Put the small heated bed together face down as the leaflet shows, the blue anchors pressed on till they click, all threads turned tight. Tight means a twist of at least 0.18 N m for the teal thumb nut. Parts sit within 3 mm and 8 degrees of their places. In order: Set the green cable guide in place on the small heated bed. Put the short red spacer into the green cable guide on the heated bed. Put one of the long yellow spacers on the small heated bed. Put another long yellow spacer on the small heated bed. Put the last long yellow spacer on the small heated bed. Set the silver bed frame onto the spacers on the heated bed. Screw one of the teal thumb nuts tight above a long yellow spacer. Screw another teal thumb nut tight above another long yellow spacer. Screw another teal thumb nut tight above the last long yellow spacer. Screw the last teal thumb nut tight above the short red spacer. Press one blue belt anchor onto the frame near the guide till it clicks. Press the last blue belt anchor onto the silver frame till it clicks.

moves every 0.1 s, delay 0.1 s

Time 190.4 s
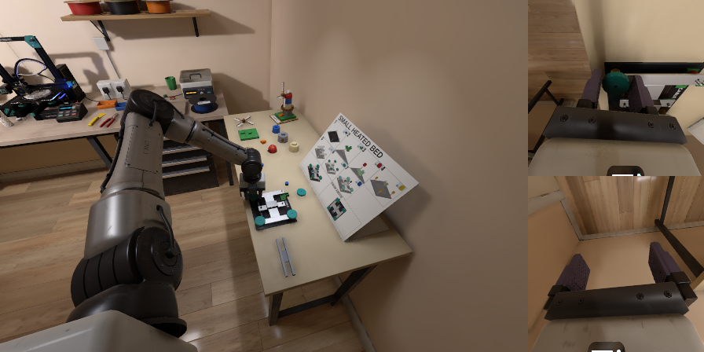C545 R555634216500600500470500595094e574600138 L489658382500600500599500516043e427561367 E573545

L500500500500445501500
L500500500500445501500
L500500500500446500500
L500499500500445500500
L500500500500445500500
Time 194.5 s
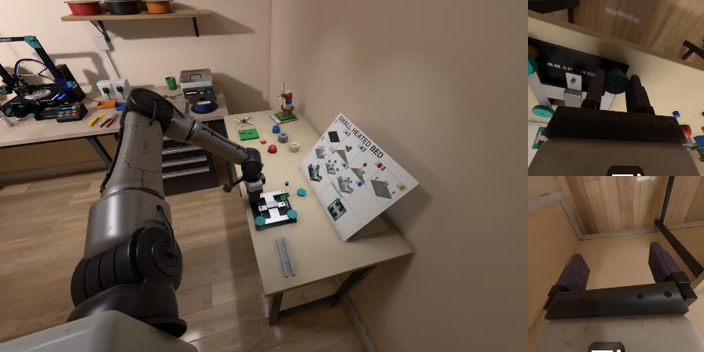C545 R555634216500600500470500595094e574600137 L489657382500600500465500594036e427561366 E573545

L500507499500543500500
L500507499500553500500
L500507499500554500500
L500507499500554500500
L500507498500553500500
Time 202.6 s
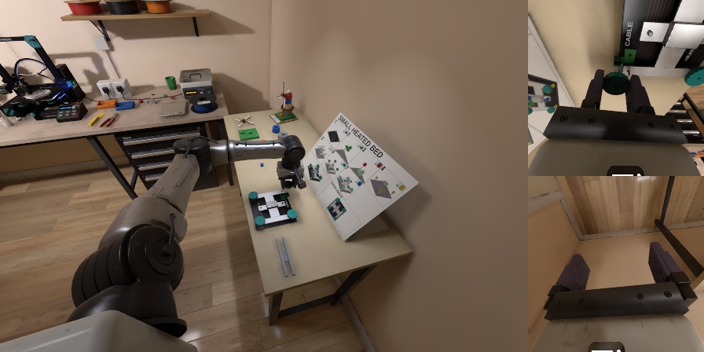C545 R555634216500600500470500595094e574600138 L524650390500600499402500482036e446595369 E573545

L488506498500475500500
L495508499500486500500
L499508500
L500506500
L500504500
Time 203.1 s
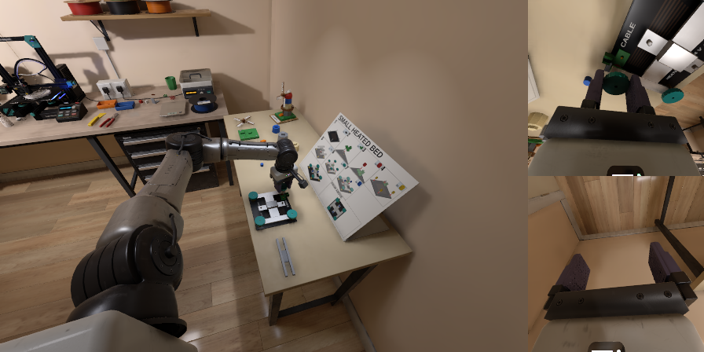C545 R555634216500600500470500595094e574600138 L519653389500600500411500454036e441591369 E573545

hold
L500501500
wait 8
L500501500
L500502500
L499504500
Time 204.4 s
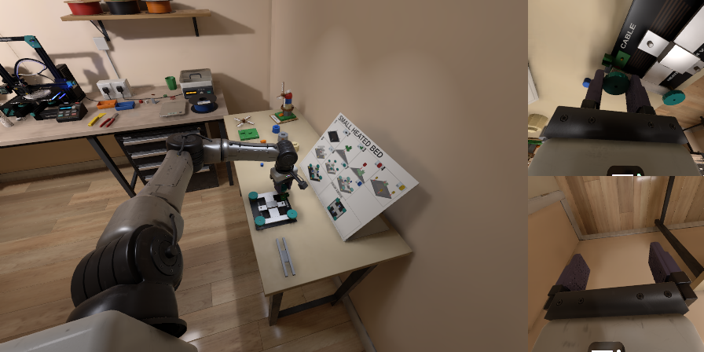C545 R555634216500600500470500595094e574600138 L519655389500600500411500454036e442592369 E573545

L500504500
L500504500
L500504500
L500505500
L500505500
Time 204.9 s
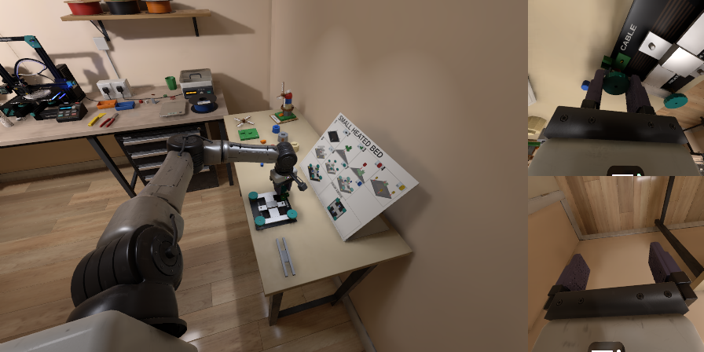C545 R555634216500600500470500595094e574600138 L519657389500600500411500454036e442593369 E573545

hold
hold
L500501499500522500500
L500501499500544500500
L500501499500554500500
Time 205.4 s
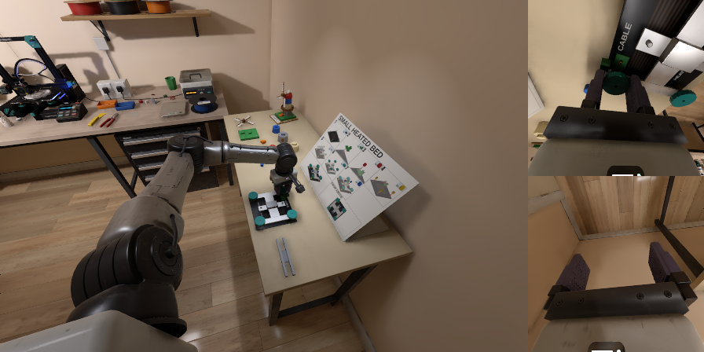C545 R555634216500600500470500595094e574600138 L519657389500600500404500473036e442593368 E573545

L500501499500554500500
L500501499500554500500
L500501500500555500500
L499501500500555500500
L499501500500554500500e501496501
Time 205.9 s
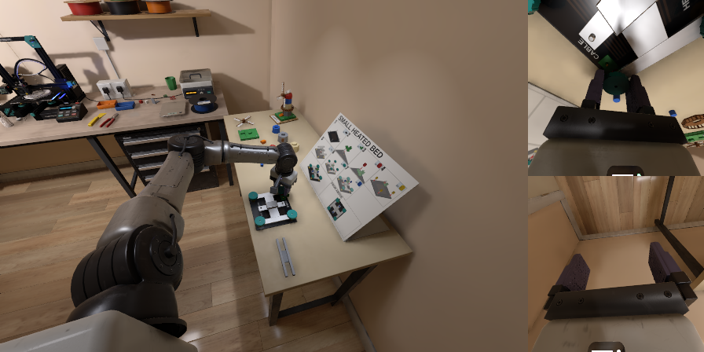C545 R555634216500600500470500595094e574600138 L519657389500600500431500572036e442593369 E573545

L499501500500555500500
L499501500500555500500
L500501500500554500500
L500501500500554500500
L500501500500555500500
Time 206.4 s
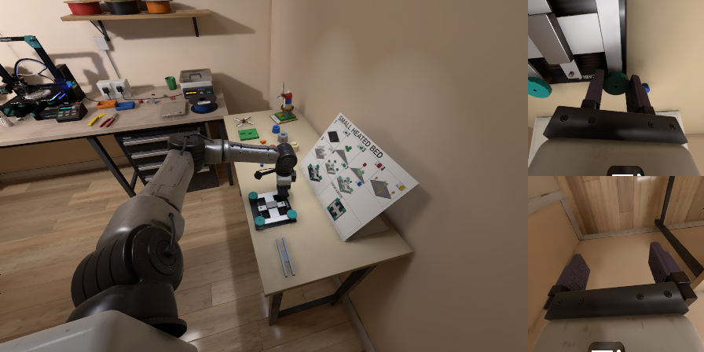C545 R555634216500600500470500595094e574600138 L519658389500600500522500598036e442592369 E573545

L500501500500555500500
L500501500500555500500
L500501500500554500500
L500501500500554500500
L500501500500554500500
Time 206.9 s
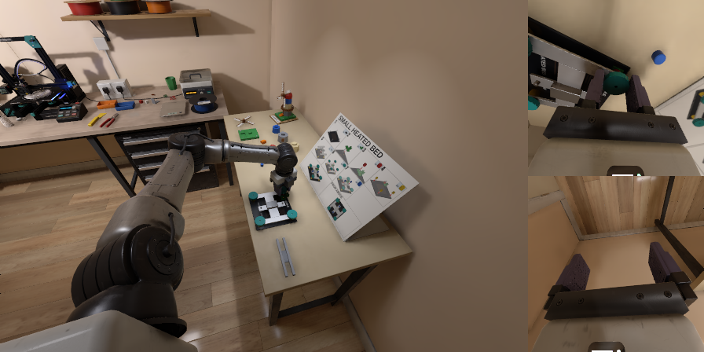C545 R555634216500600500470500595094e574600138 L519658389500600500590500544036e443592369 E573545

L500501500500555500500
L500501500500555500500
L500501500500555500500
L500501500500554500500
L500501500500554500500
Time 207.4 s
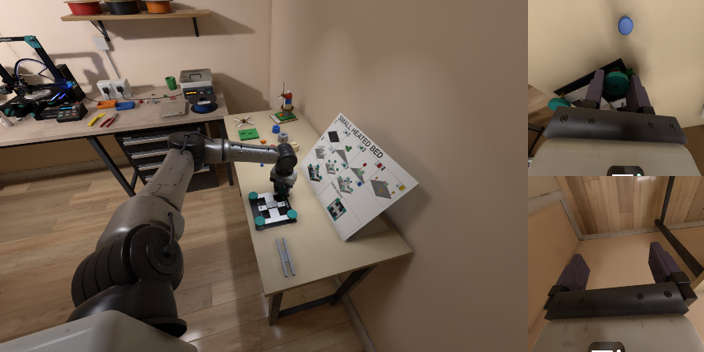C545 R555634216500600500470500595094e574600138 L519658389500600500586500449036e443591369 E573545

L500501500500551500500
L500501500500533500500
L500501500500513500500
hold
hold
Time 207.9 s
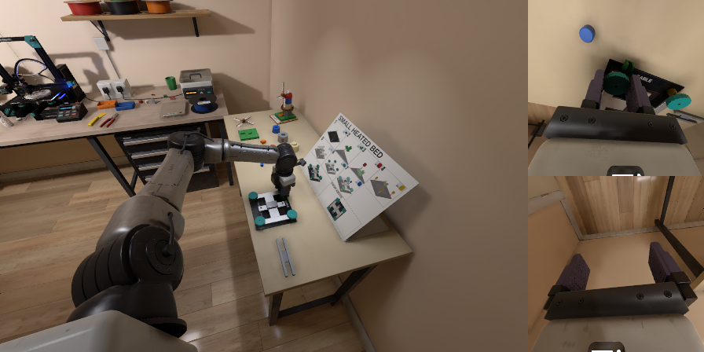C545 R555634216500600500470500595094e574600138 L519658389500600500543500410036e443591369 E573545

L500501500500500500510
L500501500500500500507
hold
hold
hold
hold
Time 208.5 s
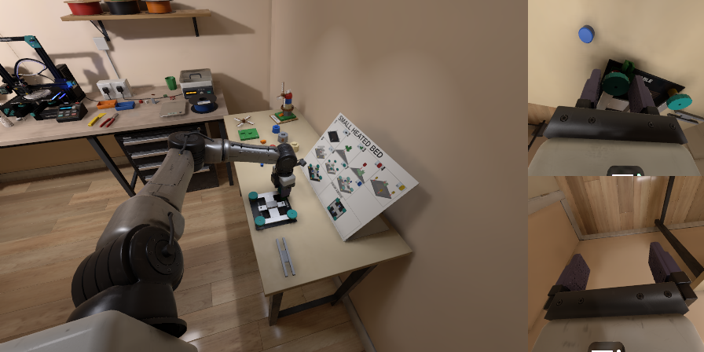C545 R555634216500600500470500595094e574600138 L519658389500600500543500410043e443591369 E573545

L500500500500496500500
L500500500500477500500
L500500500500456500500
L500500500500446500500
L500500500500444500500
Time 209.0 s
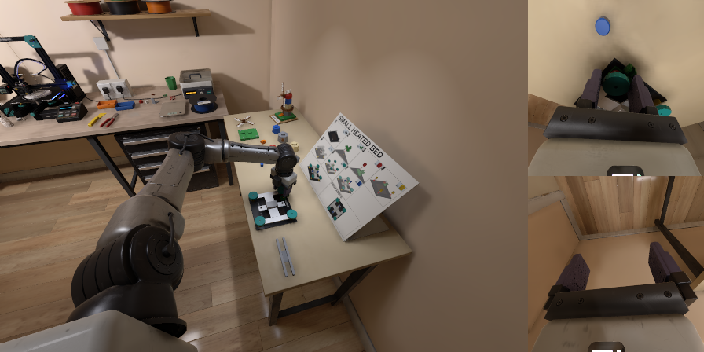C545 R555634216500600500470500595094e574600138 L519658389500600500576500435043e443591369 E573545

L500499500500444500500
L500500500500444500500e502498501
L500500500500444500500
L500499501500443500500
L500500500500443500500
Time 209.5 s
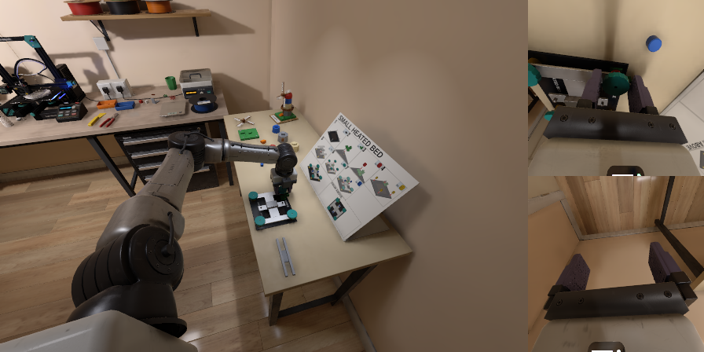C545 R555634216500600500470500595094e574600138 L519658389500600500595500531043e443591369 E573545

L500501500500444500500
L500500499500444500500
L500499500500444500500
L500500500500444500500
L500500500499444500500
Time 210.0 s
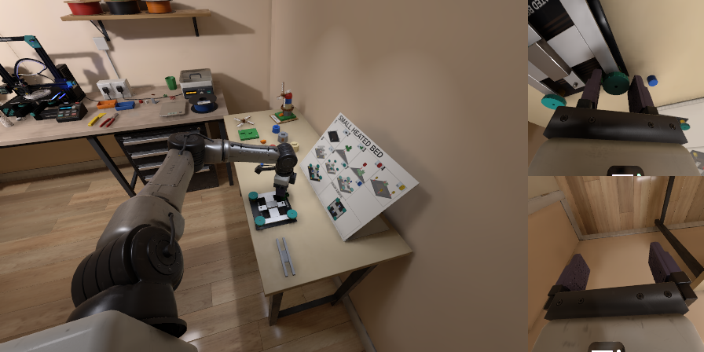C545 R555634216500600500470500595094e574600138 L519658389500600500524500597043e442592369 E573545

L500500500499444500500
L500500500500443500500
L500500500500443501500
L500500500500444500500
L500500500500444500500
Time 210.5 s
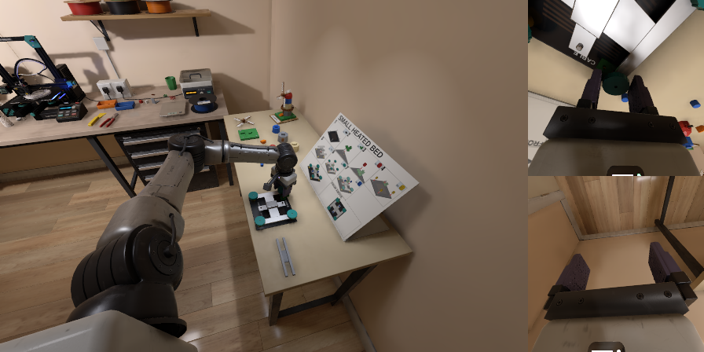C545 R555634216500600500470500595094e574600138 L519658389500600500423500563043e442593369 E573545

L500500500500444500500
L500500500500444500500
L500500500500444500500
L500500500500444500500e500500500
L500500500500444501500
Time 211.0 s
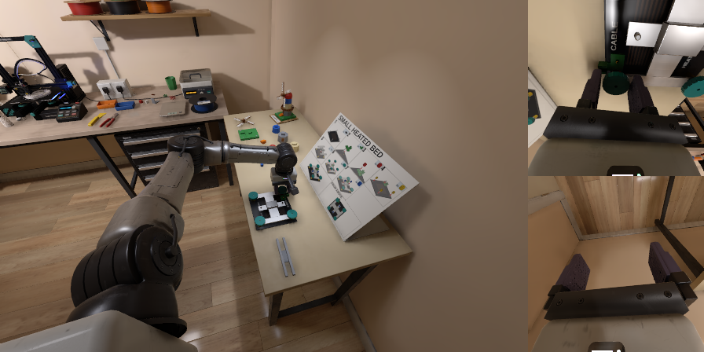C545 R555634216500600500470500595094e574600138 L519658389500600500403500477043e442593369 E573545

L500500500500444500500
L500500500500443500500
L500500500500443500500
L500500500500447500500
L500500500500467500500
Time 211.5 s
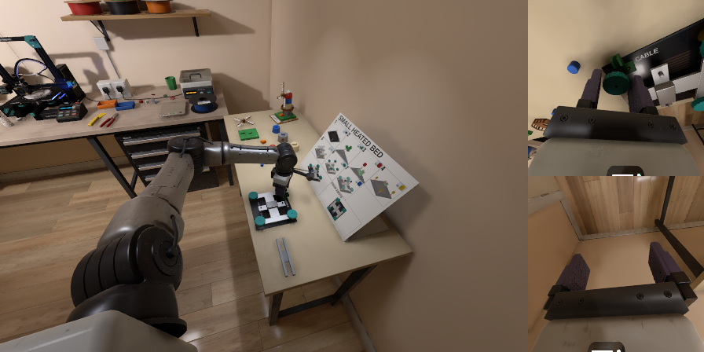C545 R555634216500600500470500595094e574600138 L519658389500600500468500405043e442594368 E573545

L500500500500487500500
hold
L500500500500500500460
L500500500500501500460
L500500500500501500460
hold
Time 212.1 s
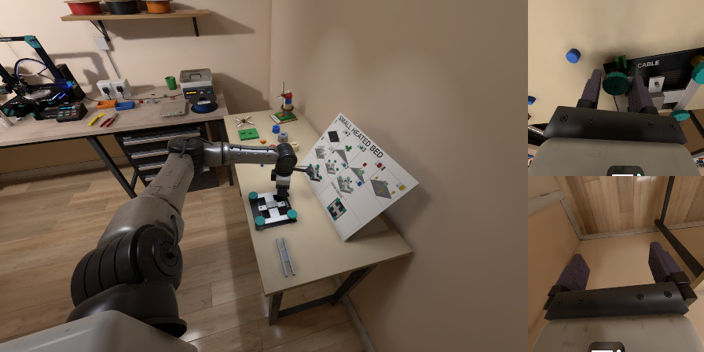C545 R555634216500600500470500595094e574600138 L519658389500600500488500401043e442595368 E573545

L500499500500500500462
hold
L500499500500503500500
L500499500500522500500e500496501
L500499500500544500500
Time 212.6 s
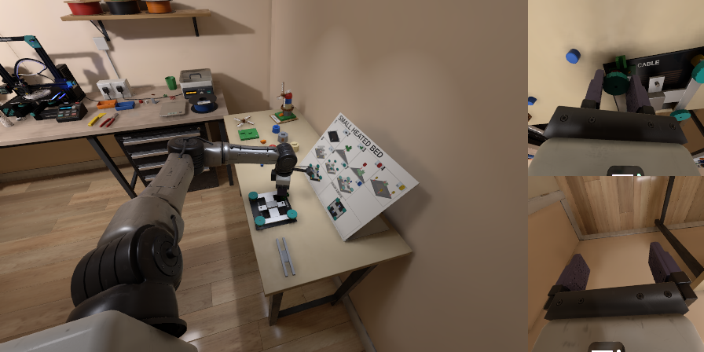C545 R555634216500600500470500595094e574600138 L519658389500600500483500401037e442594368 E573545

L500500500500555500500
L500500500500556500500
L500500500500556500500
L500499500500556500500
L500499500500557500500
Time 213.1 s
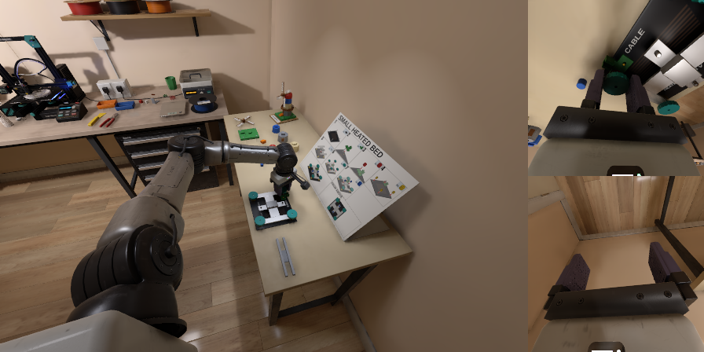C545 R555634216500600500470500595094e574600138 L519658389500600500414500450037e442593369 E573545

L500500500500557500500
L500500500500556500500
L500499500499557500500
L500499500499557500500
L500500500500556500500
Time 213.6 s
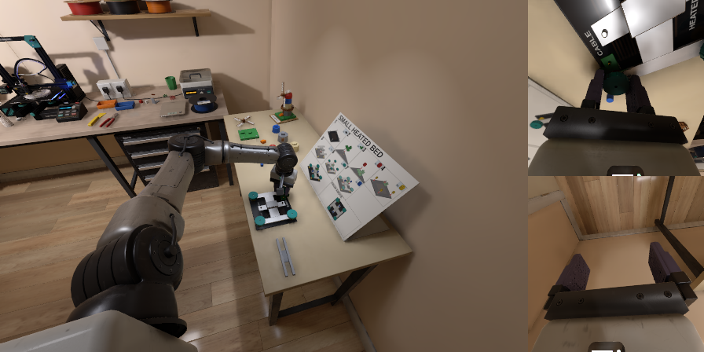C545 R555634216500600500470500595094e574600138 L519658389499600500412500548037e442593369 E573545

L500500500500556499500
L500499500499556499500
L500500500499557500500
L500500500500557500500
L499499500499556500500
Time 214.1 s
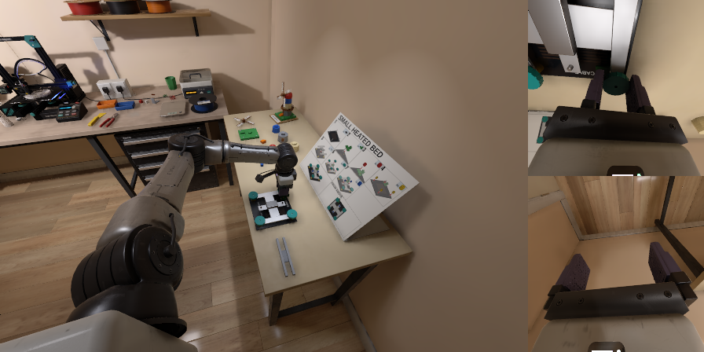C545 R555634216500600500470500595094e574600138 L519658389500600500495500600037e443592369 E573545

L499499500499556500500
L500499500499557500500
L500499500500556500500
L500499500500556500500
L500500500500557500500
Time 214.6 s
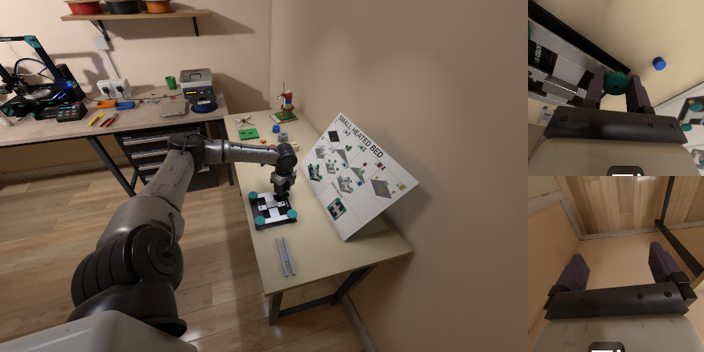C545 R555634216500600500470500595094e575600138 L519658389500600500582500557037e442592369 E573545

L500499500500557500500
L500499500500556500500
L500500500500556500500
L500500501500557500500e501496501
L500499501500557500500
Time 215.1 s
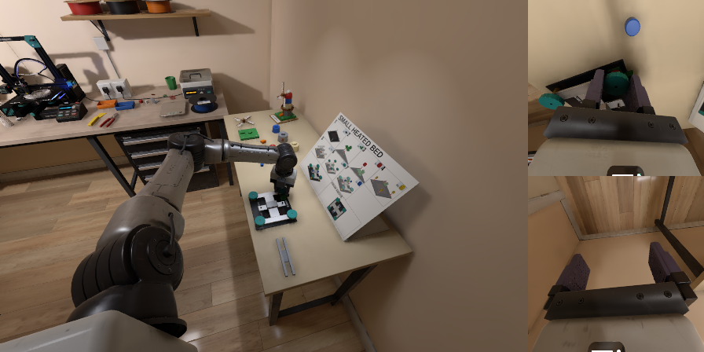C545 R555634216500600500470500595094e574600138 L519658389500600500592500460037e442591369 E573545

L500499501500553500500
L500499500500534500500
L500499500500513500500
hold
hold
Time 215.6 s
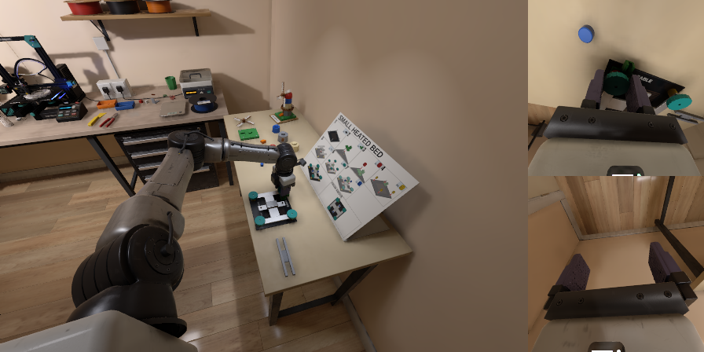C545 R555633216500600500470500595094e575600138 L519658389500600500543500410037e443590369 E573545

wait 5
L500499500500500500510
L500499500500500500507
hold
hold
hold
hold
L500500500500488500500
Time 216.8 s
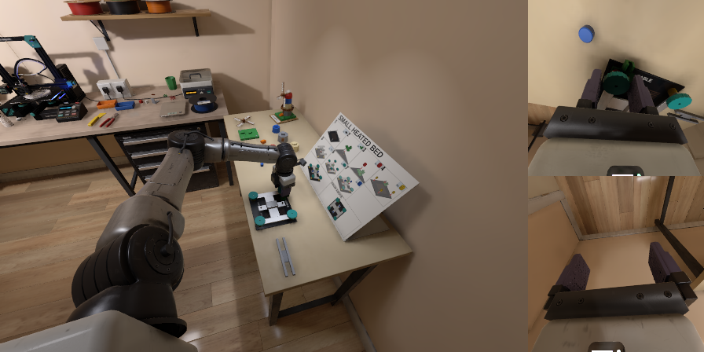C545 R555634216500600500470500595094e575600138 L519657389500600500543500410044e443590369 E573545

L500500500500466500500
L500500500500450500500
L500500500500445500500
L500500500500444500500
L500500500500443500500
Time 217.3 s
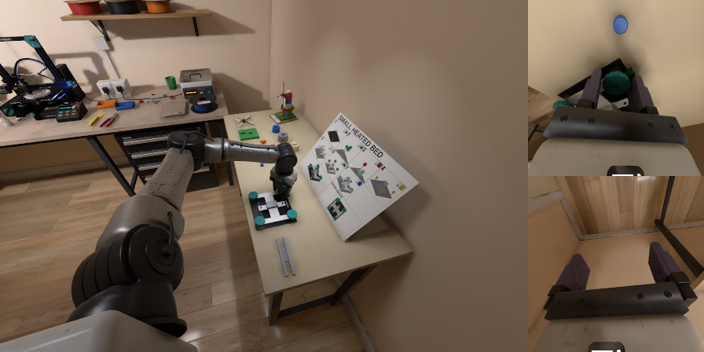C545 R555634216500600500470500595094e574600138 L519657389500600500592500460044e442590369 E573545

L500500500500443500500
L500500500499444500500
L500500500499444500500
L500500500500443501500
L500500500500443501500
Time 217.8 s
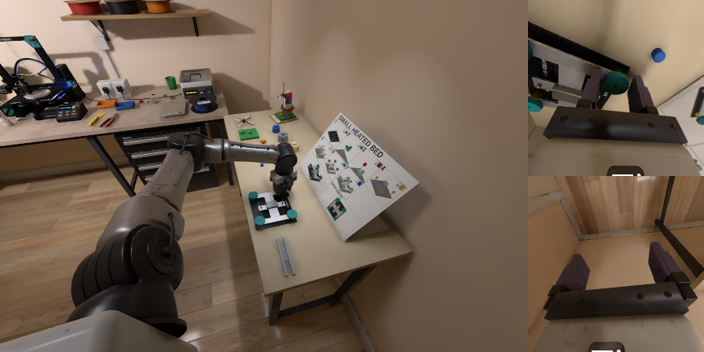C545 R555633216500600500470500595094e574600138 L519657389500600500582500557044e442591369 E573545

L500500500500444500500
L500500500500444500500
L500500500500444500500
L500500500500444500500e502498501
L500500500500444500500
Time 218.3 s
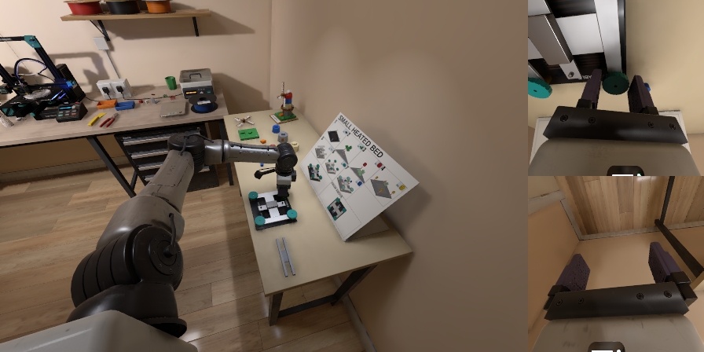C545 R555633216500600500470500595094e575600138 L519657389500600500494500600044e442592369 E573545

L500499500500444500500
L499500500500443501500
L500500500500443500500
L500500500500443500500
L500500500500444500500
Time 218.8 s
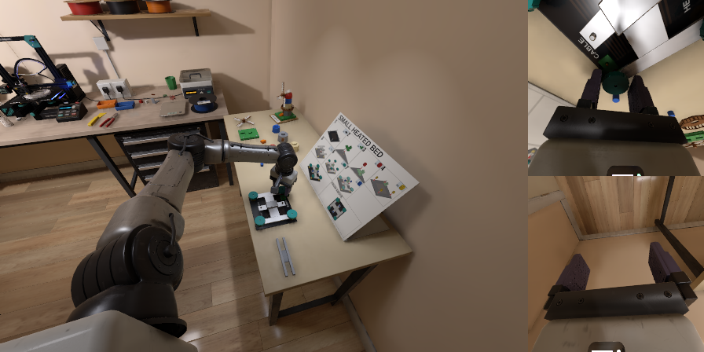C545 R555633216500600500470500595094e575600138 L519657389500600500407500537044e442592369 E573545

L500500500500444500500
L500500500500444500500
L500500500500444500500
L500500500500443500500
L500500500500443500500
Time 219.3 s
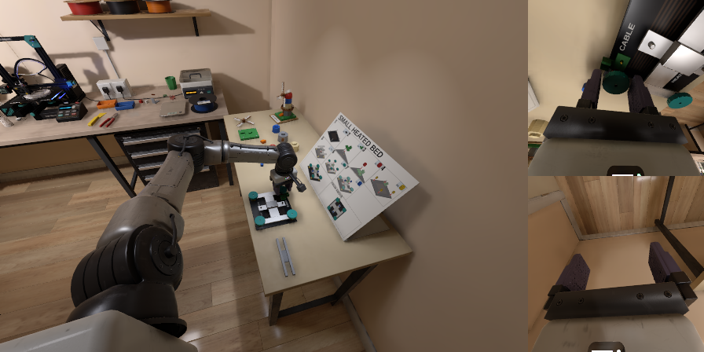C545 R555633216500600500470500595094e575600138 L519657389500600500414500449044e442593369 E573545

L500501500500444500500
L500500500500444500500
L500500500500456500500
L500500500500477500500
hold
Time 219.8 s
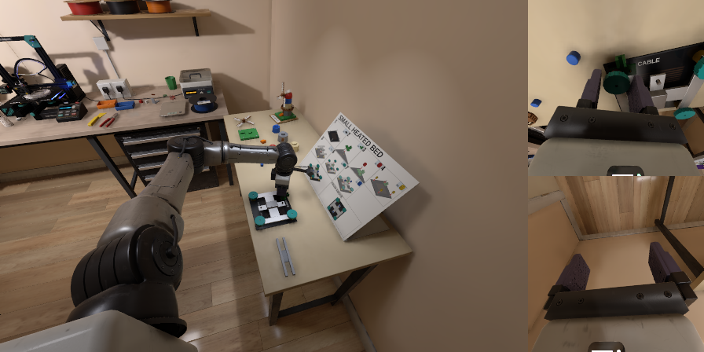C545 R555633216500600500470500595094e575600138 L519657389500600500486500401044e442594368 E573545

hold
L500500500500501500460
L500500500500500500460
L500500500500500500460
L500500500500500500460
hold
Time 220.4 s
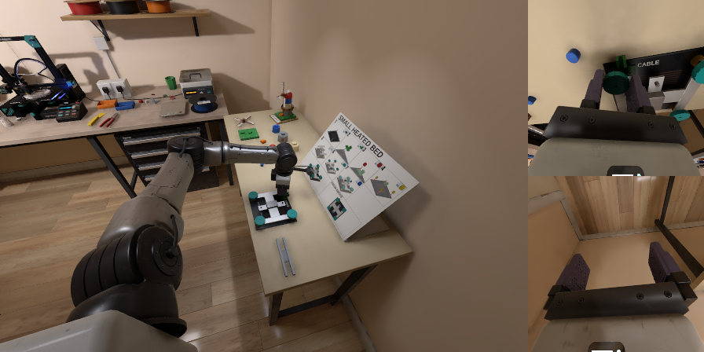C545 R555633216500600500470500595094e575600138 L519657389500600500488500401037e442594368 E573545

hold
L500500500500512500500
L500500500500534500500
L500500500500550500500
L500500500500556500500
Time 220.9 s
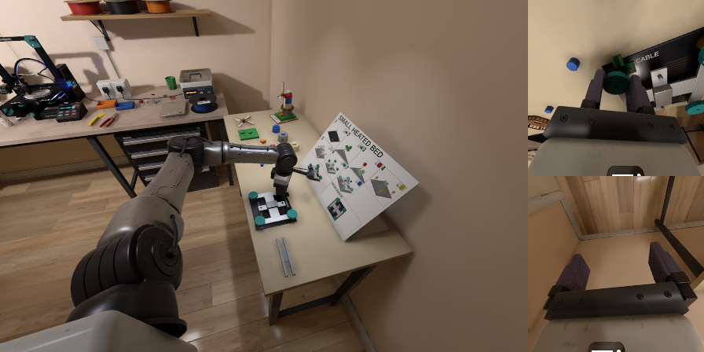C545 R555633216500600500470500595094e575600138 L519657389500600500458500409037e442594368 E573545

L500500500500557500500
L500500500500557500500
L500500500500556500500e501495501
L500500499500556500500
L500500499500557500500
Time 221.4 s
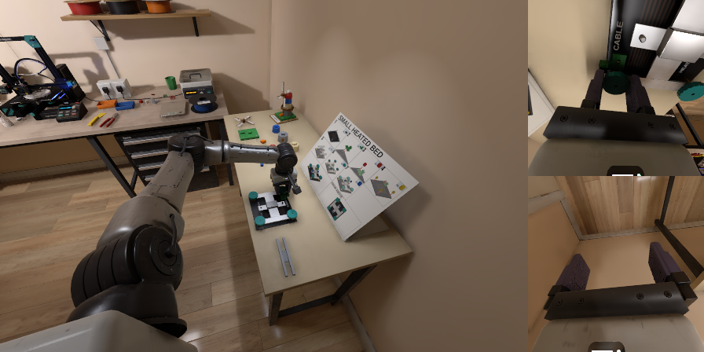C545 R555633216500600500470500595094e575600138 L519657389500600500401500488037e442593369 E573545

L500500499500557500500
L500500500500557500500
L500500500500556500500
L500500500500556500500
L499500500500556500500
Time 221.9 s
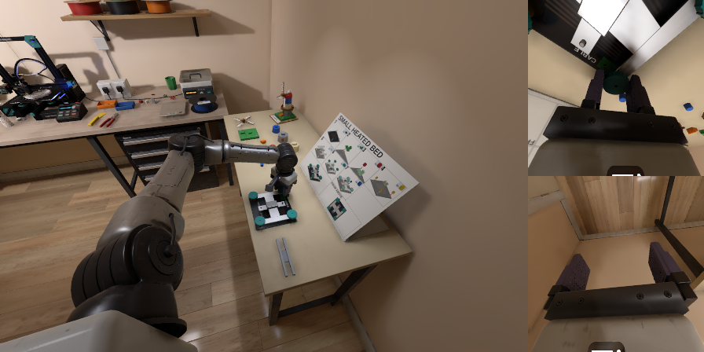C545 R555634216500600500470500595094e574600138 L519658389500600500438500579037e443592369 E573545

L499500500500557500500
L499500500499557500500
L500500500499556500500
L500500500500556500500
L500500500499557500500
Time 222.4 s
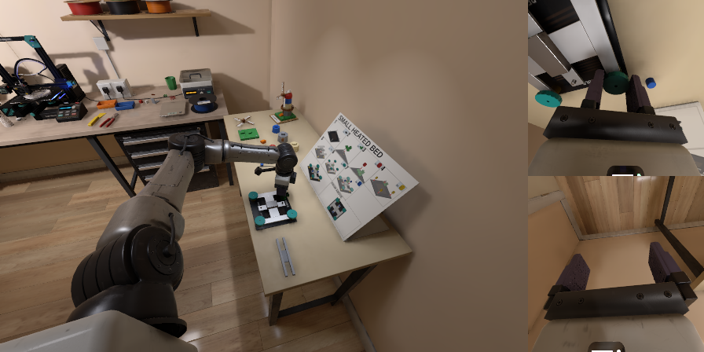C545 R555634216500600500470500595094e574600138 L519658389500600500535500594037e443592369 E573545

L499500500499556500500
L499500500500556500500
L500500500500556500500
L500500500500557500500
L500500500500557500500
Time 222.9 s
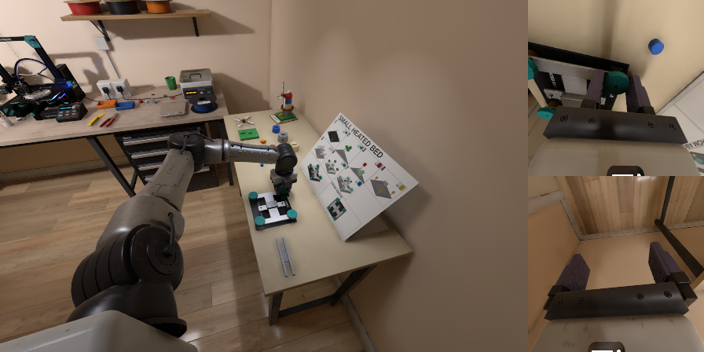C545 R555634216500600500470500595094e574600138 L519658389500600500600500509037e442591369 E573545

L500500500500556500500
L500500500500556500500
L500500500500557500500
L500500500500557500500
L500500500500544500500
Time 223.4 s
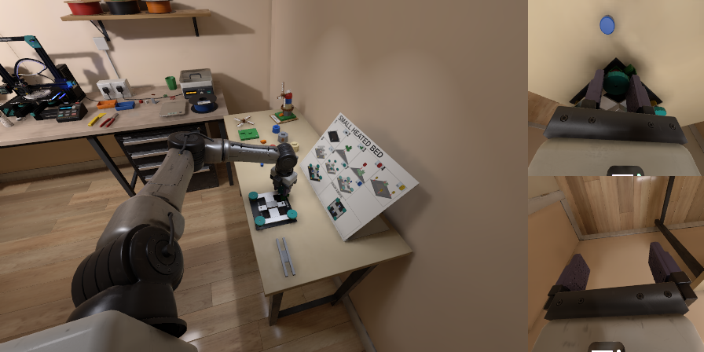C545 R555634216500600500470500595094e574600138 L519658389500600500567500426037e443591369 E573545

L500500500500522500500
L500500500500507500500
hold
hold
L500500500500499500510
L500500500500499500507
